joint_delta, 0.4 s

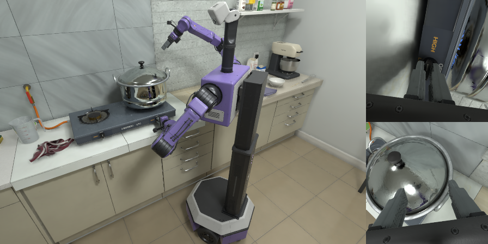R joints 126 52 91 96 63 95 5, 578 -208 495, 67 17 -72, 24 -97 0, 70. L joints 32 48 102 114 -55 42 174, 500 47 39, 84 -50 -23, 20 -11 97, 13. Torso joints 751. Base. Camera -274 1063 779, 42 -75 -52, -87 -49 -1

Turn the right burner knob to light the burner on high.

L494500505501501498497511 B500500500
